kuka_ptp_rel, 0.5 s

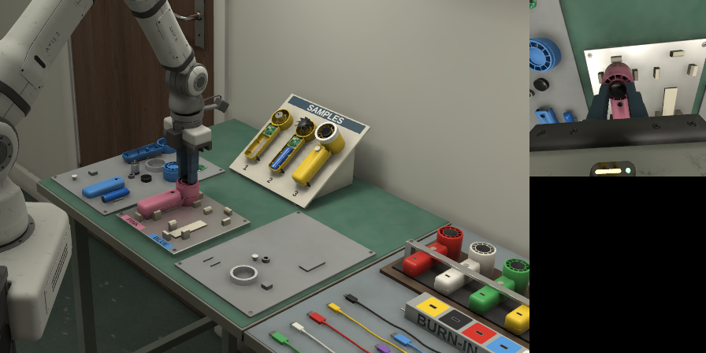R joints 36 44 106 1 31 12, 483 -310 73, 0 1 -100, -75 -66 -1, 24. Torso joints 550. Base. Camera -1230 -451 942, 89 -1 -45, 0 -100 2

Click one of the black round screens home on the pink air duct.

PTP_REL {A1 0.06, A2 0.20, A3 0.02, A4 0.03, A5 -0.30, A6 -0.08}
GRIP(35.1)
